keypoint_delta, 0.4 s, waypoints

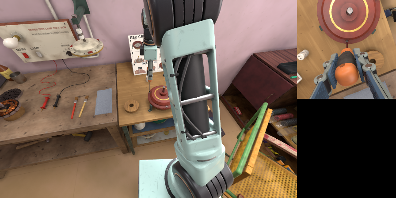R 10 449 542, 1 100 0, 0 0 -100, 31. Base. Camera 670, 0 78 63, 100 0 0

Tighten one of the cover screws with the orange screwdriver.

R499504498517500460482500539 B500500500
